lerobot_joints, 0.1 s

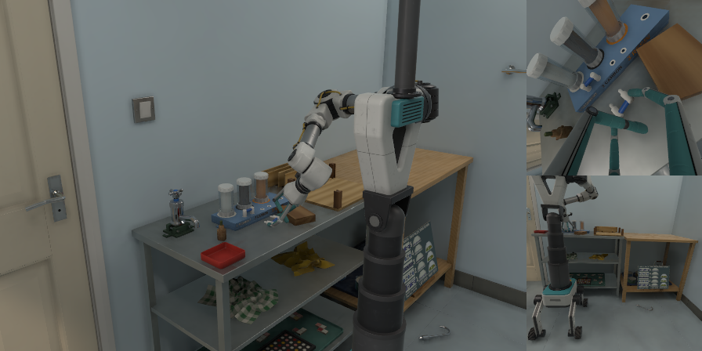R joints 85 13 -117 124 -150 94 108, 454 11 863, 71 -1 -70, -68 -25 -69, 72, tips 0 54 154, 31 19 200, -32 19 200. Torso joints 398. Base. Camera -608 1135 1506, 67 -68 -30, -72 -70 -1
{"j1.pos": 85.4, "j2.pos": 12.8, "j3.pos": -116.5, "j4.pos": 124.0, "j5.pos": -150.5, "j6.pos": 94.3, "j7.pos": 107.6, "grip.pos": 41, "thumb_x.pos": 0.0, "thumb_y.pos": 53.6, "thumb_z.pos": 154.3, "index_x.pos": 31.0, "index_y.pos": 19.0, "index_z.pos": 200.0, "middle_x.pos": -32.1, "middle_y.pos": 18.9, "middle_z.pos": 199.9, "t1.pos": 398.3, "forward.pos": 0.0, "left.pos": 0.0, "turn_left.pos": 0.0}

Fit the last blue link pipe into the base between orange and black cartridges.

{"j1.pos": 95.2, "j2.pos": 9.2, "j3.pos": -123.3, "j4.pos": 124.6, "j5.pos": -145.0, "j6.pos": 88.1, "j7.pos": 86.8, "grip.pos": 32, "thumb_x.pos": 0.0, "thumb_y.pos": 53.6, "thumb_z.pos": 154.3, "index_x.pos": 26.0, "index_y.pos": 17.9, "index_z.pos": 199.1, "middle_x.pos": -26.8, "middle_y.pos": 17.9, "middle_z.pos": 199.1, "t1.pos": 399.3, "forward.pos": 0.1, "left.pos": 0.0, "turn_left.pos": 0.0}
